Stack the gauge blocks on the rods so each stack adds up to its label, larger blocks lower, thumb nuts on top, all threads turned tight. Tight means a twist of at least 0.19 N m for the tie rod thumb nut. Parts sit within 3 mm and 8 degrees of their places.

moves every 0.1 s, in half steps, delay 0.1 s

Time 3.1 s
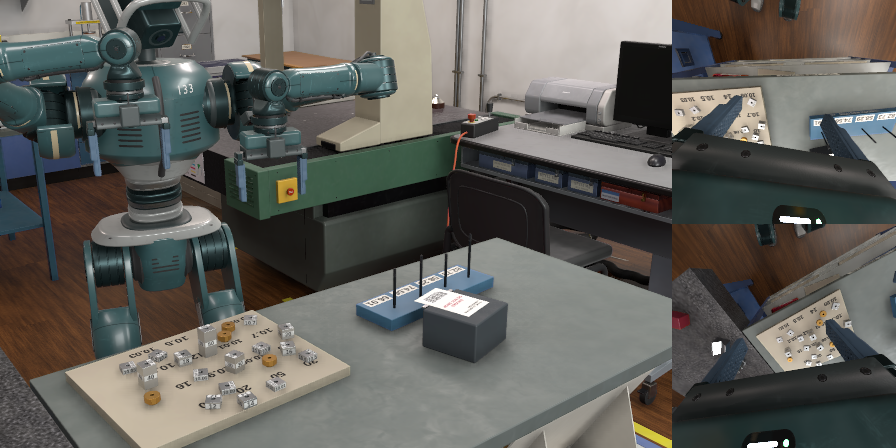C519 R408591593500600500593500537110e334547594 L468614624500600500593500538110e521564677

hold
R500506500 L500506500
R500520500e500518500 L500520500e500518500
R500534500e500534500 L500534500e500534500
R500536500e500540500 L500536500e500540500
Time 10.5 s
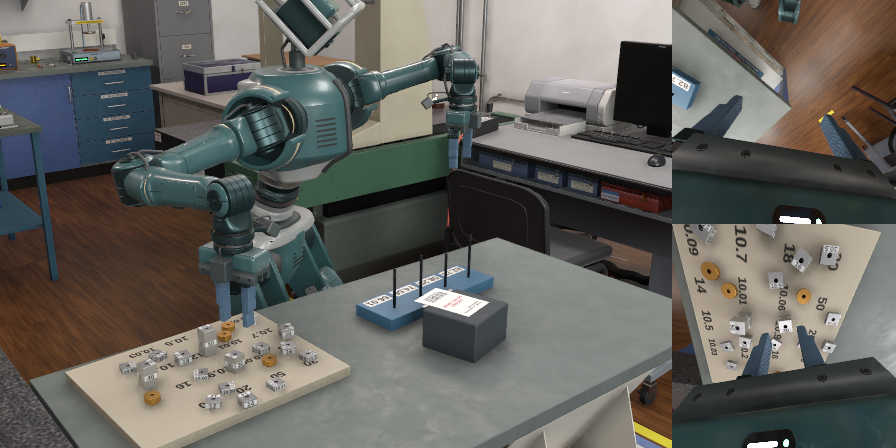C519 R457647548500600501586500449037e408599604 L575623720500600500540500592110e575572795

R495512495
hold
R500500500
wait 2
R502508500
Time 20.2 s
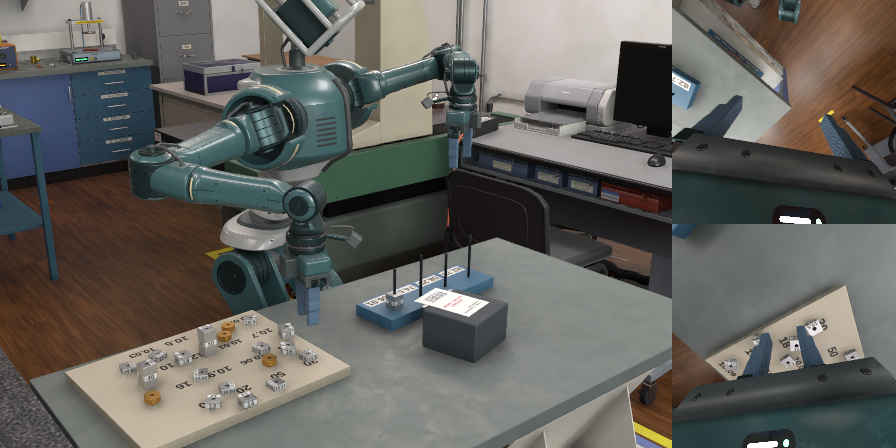C519 R485654568500600500537500407036e417594597 L575622720500600500540500592110e575571795

R464514469500518500500
R480514484498512500500
R492510494498506500500
hold
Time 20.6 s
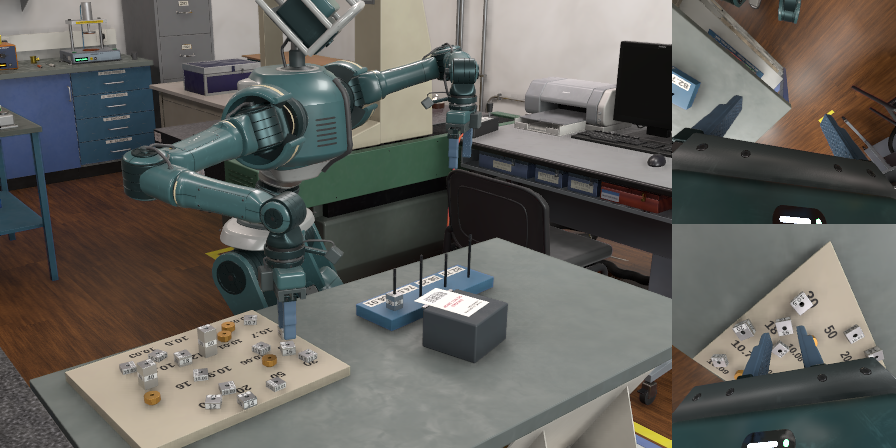C519 R478658562500600500525500403036e413595599 L575622720500600500540500592110e575572795

hold
hold
hold
R502508500
R502518500
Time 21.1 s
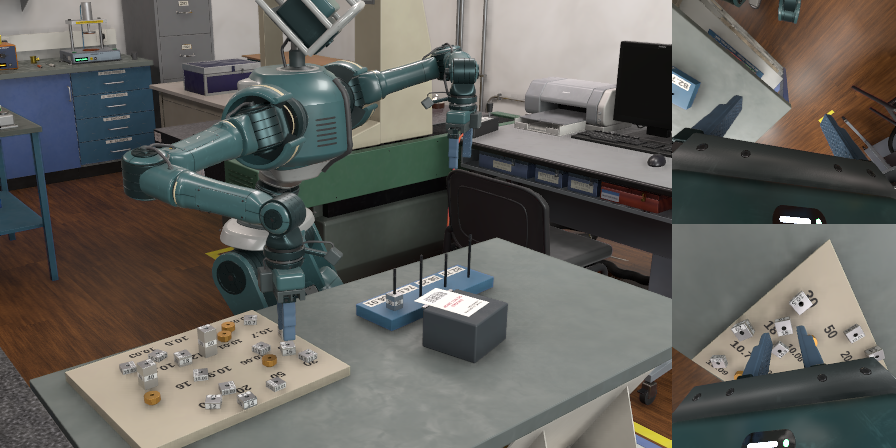C519 R478658562500600500525500403036e413595600 L575622720500600500540500592110e575572795

R500528500
R500534500
R502528500
R500518500
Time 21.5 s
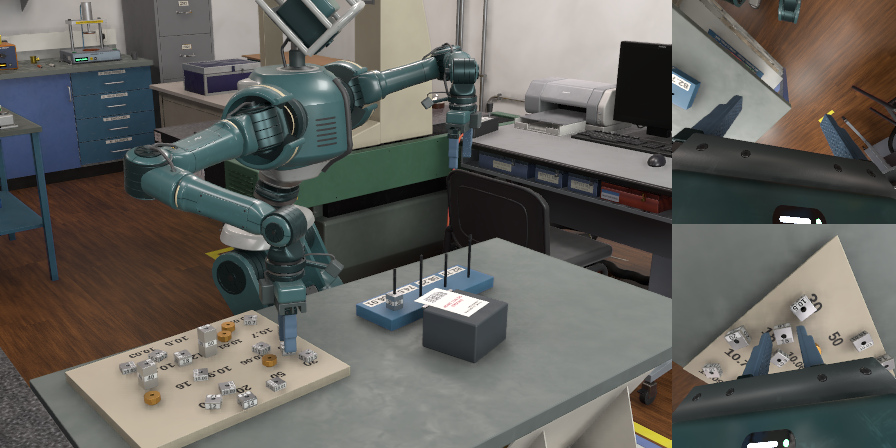C519 R478664562500600500525500403036e414594599 L575622720500600500540500592110e575571795

hold
hold
R500500500500500500483
hold
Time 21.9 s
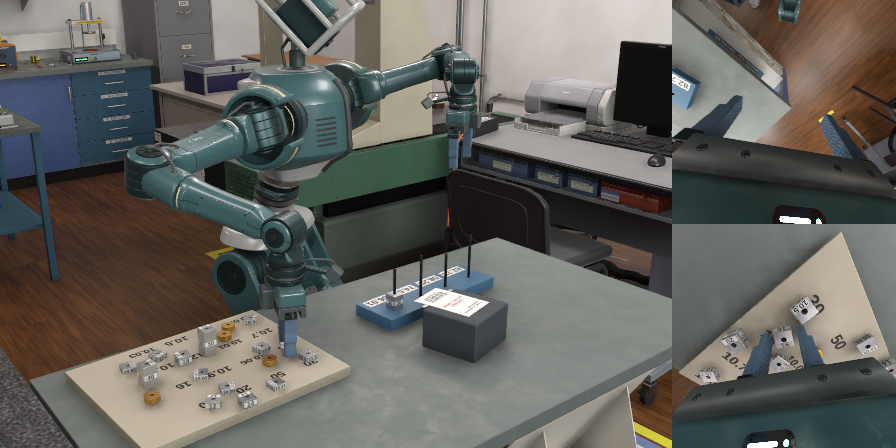C519 R478666562500600500525500403036e415594598 L575622720500600500540500592110e575571795

R500502502
hold
hold
R500502500
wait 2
R500488500
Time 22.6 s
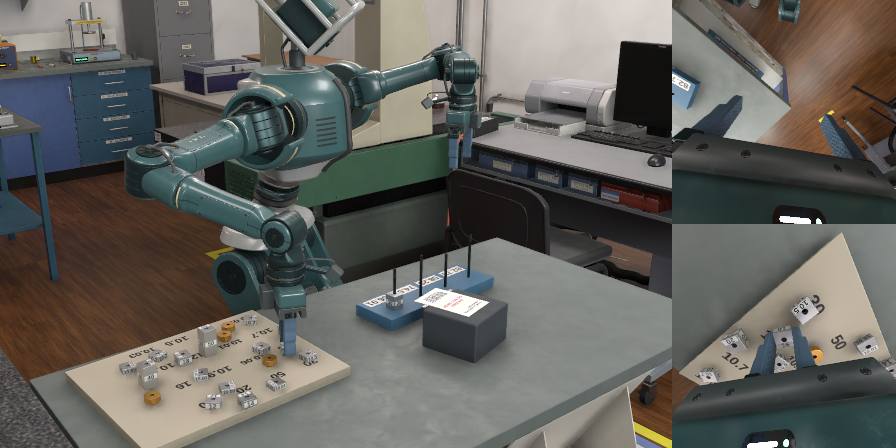C519 R478666562500600500525500403023e415594598 L575622720500600500540500592110e575571795

R503472503
R515450511e502506500
R530434522e505508497
R545432537500496500500
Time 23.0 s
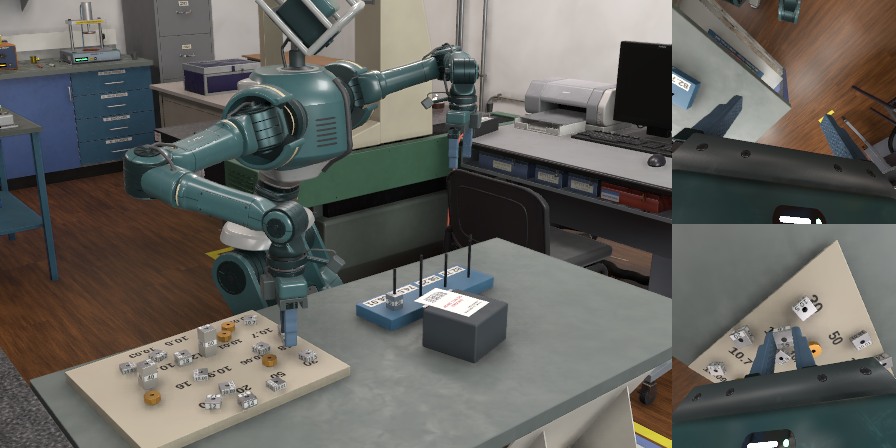C519 R479660563500600500525500403023e414594599 L575622720500600500540500592110e575572795

R558440548500492500500
R566448555500486502500
R568456558500480502500
R571462560502478500500
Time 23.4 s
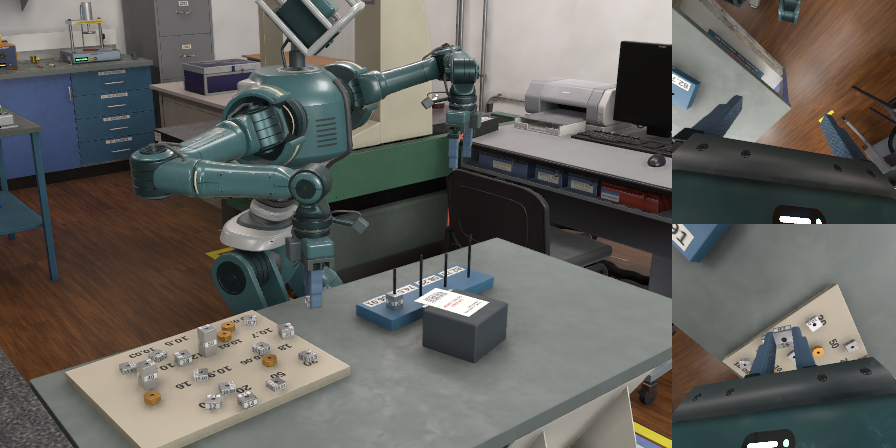C519 R491646572500600499531499405023e420593595 L575622720500600500540500592110e575572795

R573464560502480500500
R571464562502480500500
R573464561500478500500
R573466560500478500500
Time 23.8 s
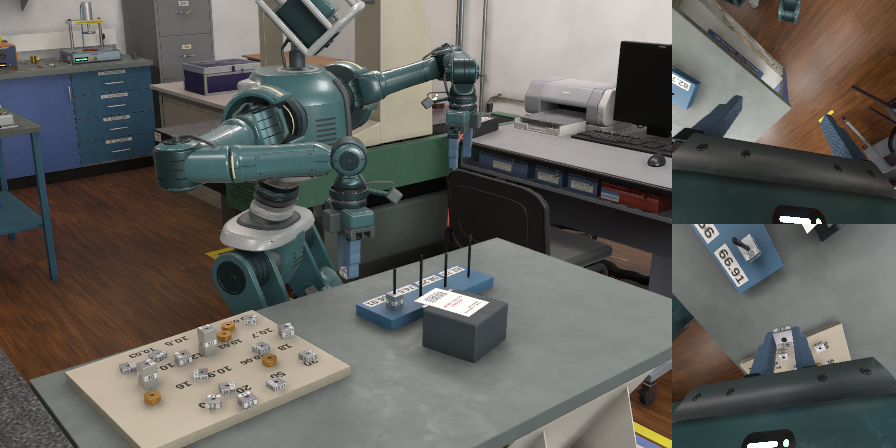C519 R507638586500600500546500411023e433588589 L575622720500600500540500592110e575572795

R571470560502480500500e575466485
R561478554502480500500
R553486543500480498500
R535498529500484498500
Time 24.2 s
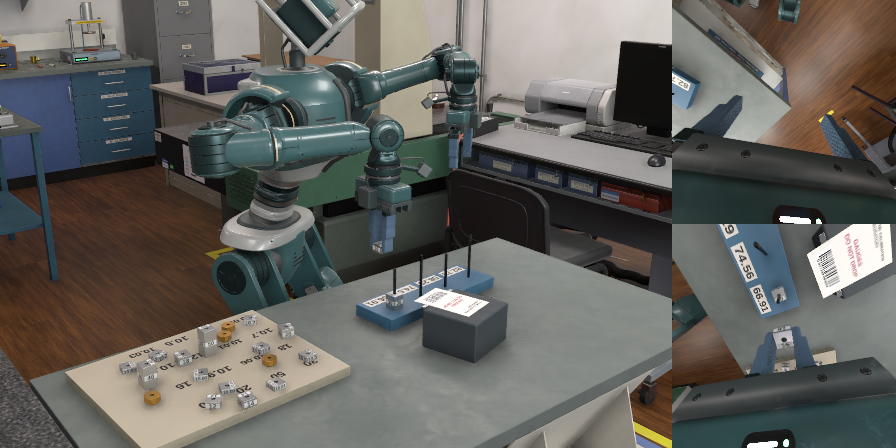C519 R522631598499600500560500420023e449581585 L575622720500600500540500592110e575572795

R518506514502490500500
R507506505
R502502502500498500500
hold
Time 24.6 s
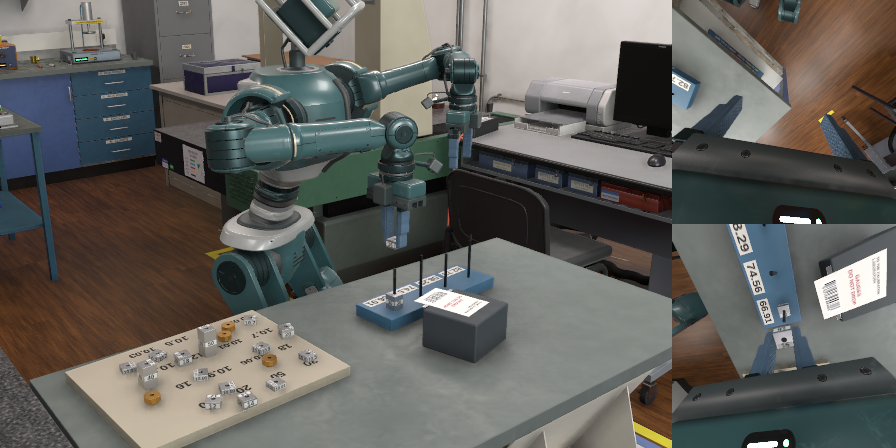C519 R527631602500600500566500425023e455579585 L575622720500600500540500592110e575572795

hold
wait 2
R500508500
R500520500
R498532500
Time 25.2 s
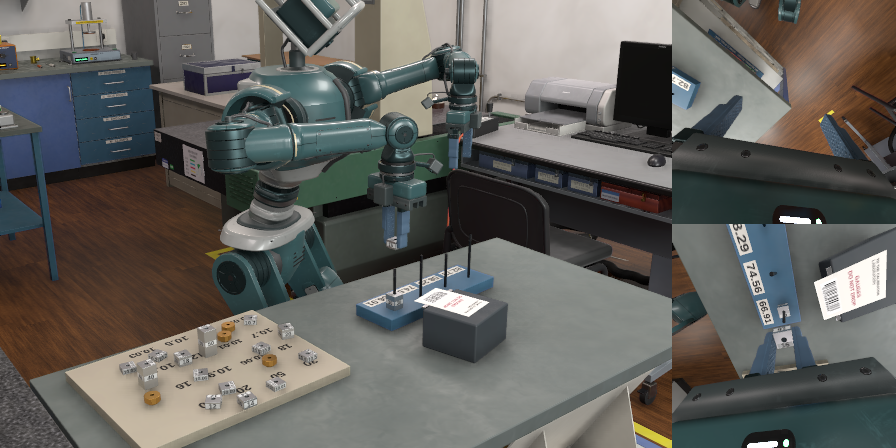C519 R528632602500600500567500425023e455579585 L575622720500600500540500592110e575572795

R500540500
R500538500
R500530500
R500520500
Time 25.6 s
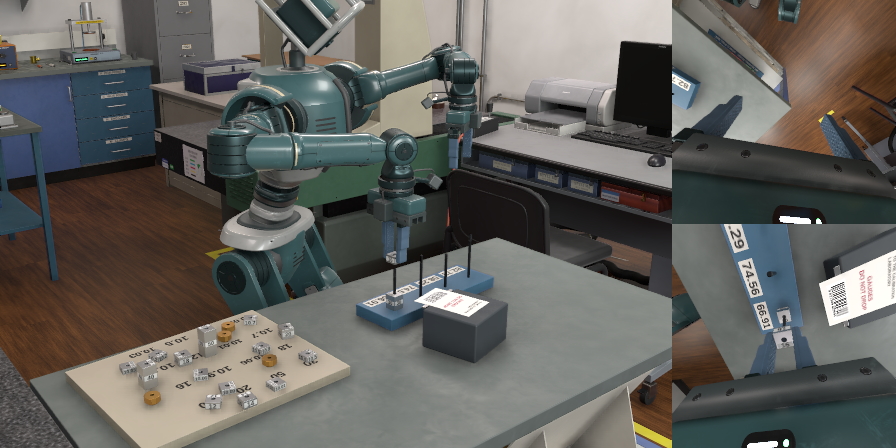C519 R528640602499600500567500425023e455582585 L575622720500600500540500592110e575572795

R500512500
R500506500
hold
hold
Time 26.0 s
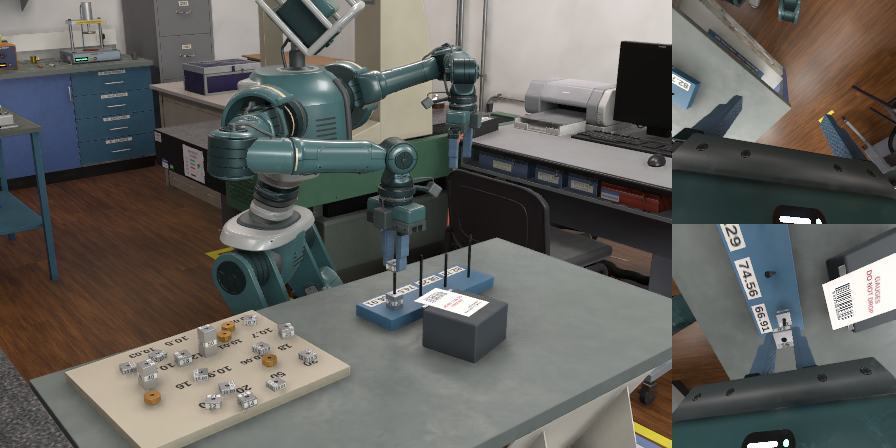C519 R527643602500600500567500425023e455582585 L575622720500600500540500592110e575572795

R500508500
R500520500
R500534500
R500542500
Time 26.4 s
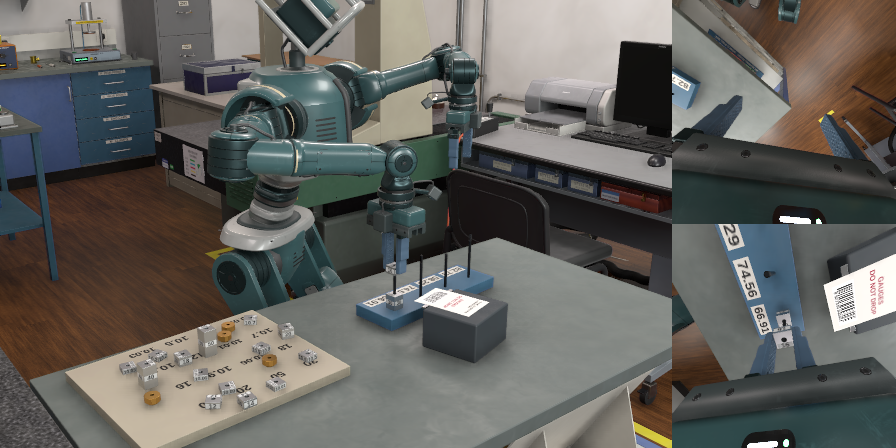C519 R527645602500600500567500425023e456583585 L575622720500600500540500592110e575572795

R500540500e502500500
R500534500
R500522500
R498512500
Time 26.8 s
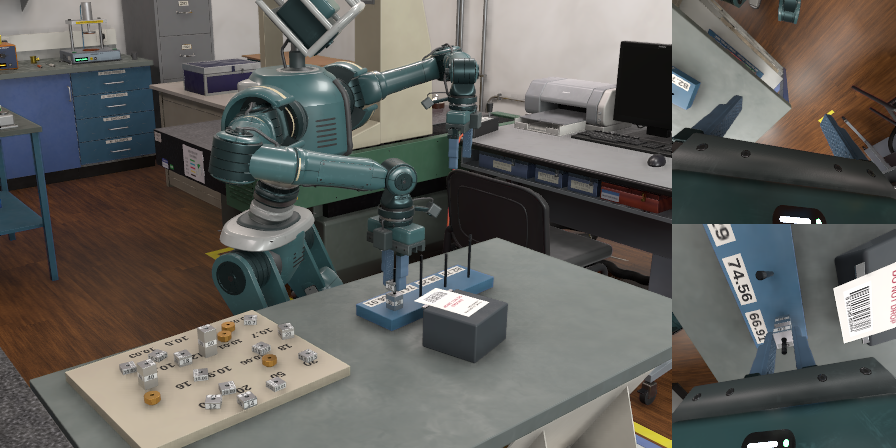C519 R528654602500600500566500425023e457584585 L575623720500600500540500592110e575572795

R500504500
hold
hold
R500500502502500500513
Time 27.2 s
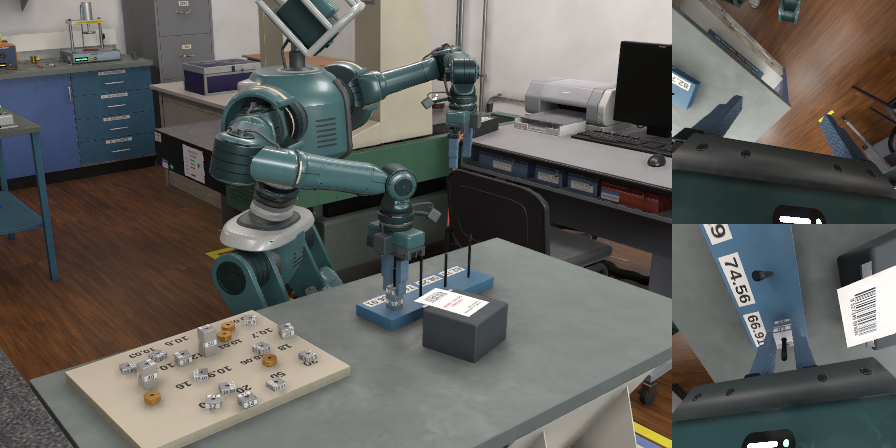C519 R527656602500600500566500425023e457584585 L575622720500600500540500592110e575572795

R500498502
hold
hold
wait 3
R488500490
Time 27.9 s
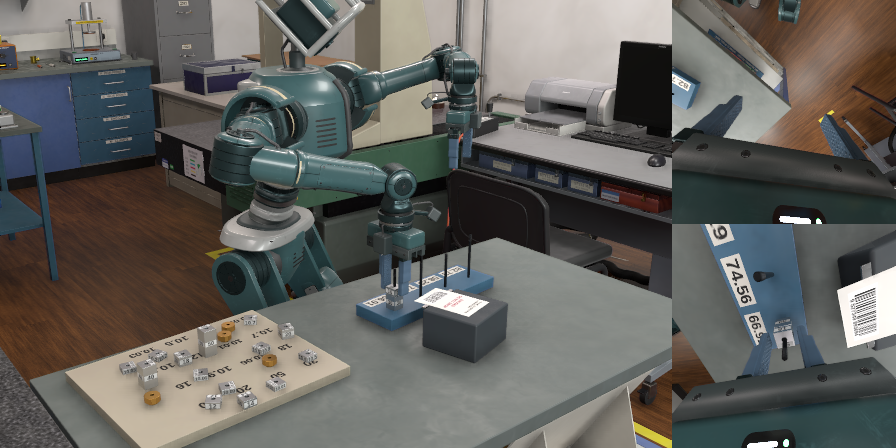C519 R528655602500600500566500425036e457584585 L575622720500600500540500592110e575572795

R471500480498498500500
R447500467498494500500
R428498453500494500500
R415498443500494500500
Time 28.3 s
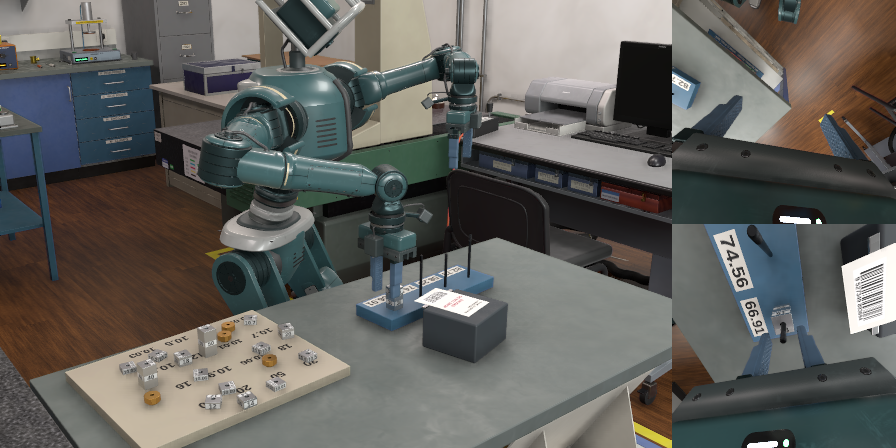C519 R521655598500600500568500427036e449586585 L575622720500600500540500592110e575572795

R411498440500494500500
R409498441500494500500
R409500441500494500500
R409500441498494502500
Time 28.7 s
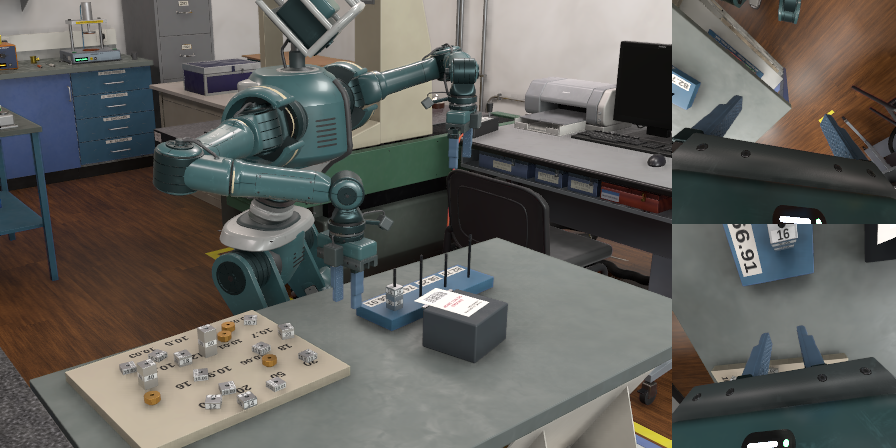C519 R502655586501600500571500430036e428590591 L575622720500600500540500592110e575572795

R409500441498494502500
R409500441500494500500e442518542
R411502442500494500500e450520540
R421506448500494500500e462516533
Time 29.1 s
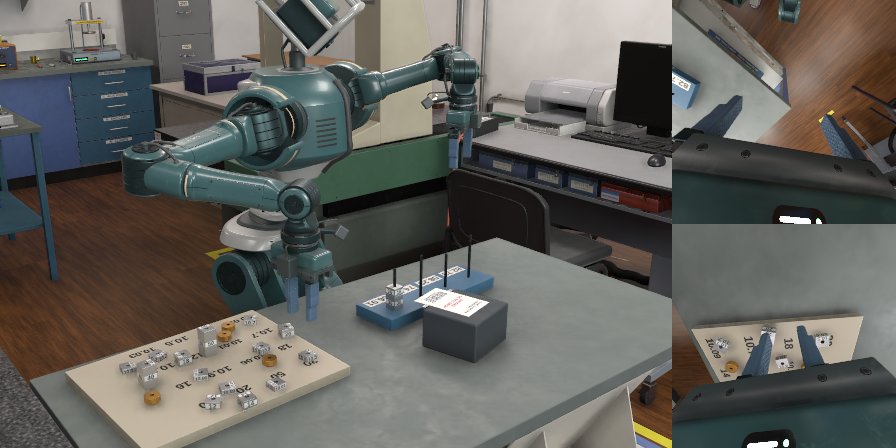C519 R481655573500600500574500433036e412594600 L575622720500600500540500592110e575572795

R435512457500494502500
R457514473
R478514484498498500500
R490510494
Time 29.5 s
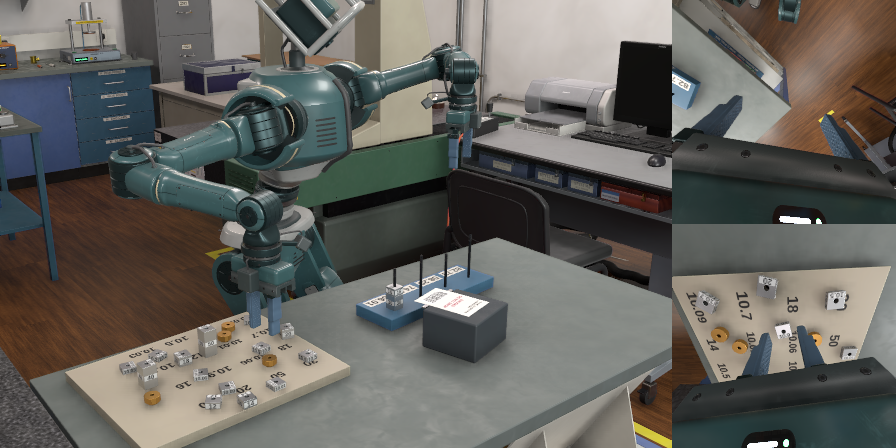C519 R467658564500600501577500436036e406596606 L575622720500600500540500592110e575572795

hold
hold
hold
hold
R502508500
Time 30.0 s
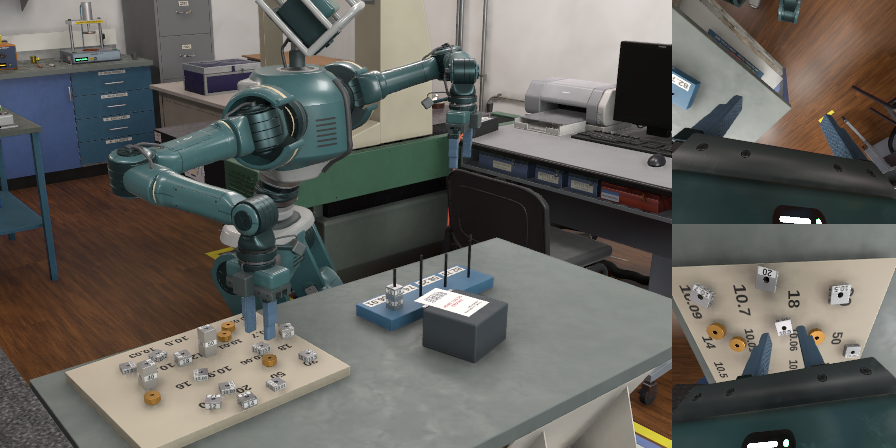C519 R466659563500600500577500436036e405596607 L575622720500600500540500592110e575572795

R502516502
R500526500
R500532500
R500526500500502500500
